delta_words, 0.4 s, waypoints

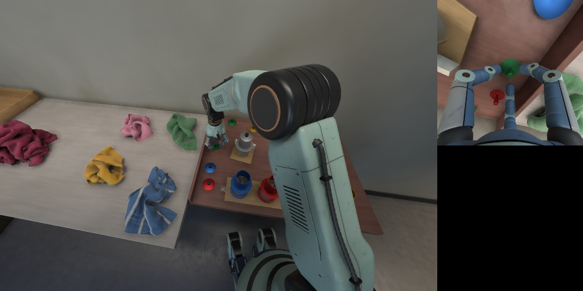R -14 588 454, 1 100 0, -97 1 25, 37, tips 0 -27 146, 23 13 147, -23 13 146. Base. Camera 1426, 0 80 60, 100 0 0

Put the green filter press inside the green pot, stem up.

R down 6 tipaway 0 close 22t500509500i492495499m508495499
